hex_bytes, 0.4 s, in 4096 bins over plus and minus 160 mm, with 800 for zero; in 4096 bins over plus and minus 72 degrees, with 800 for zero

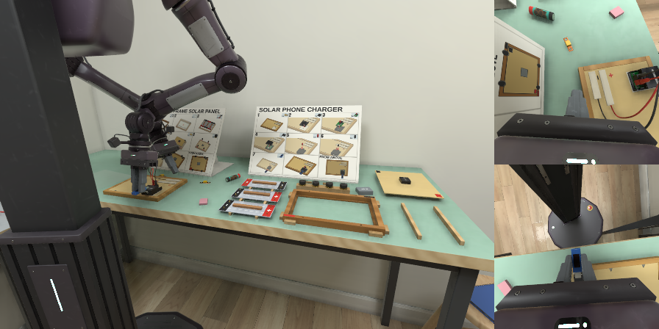R -360 301 727, -9 97 -23, -93 0 37, 17. L -306 318 944, 43 85 -30, -57 0 -82, 0. Base. Camera 356, -1 31 95, 100 4 0

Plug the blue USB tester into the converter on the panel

88487B8FD80A8097C6FFF7FD8047FD800800800FFF800800800
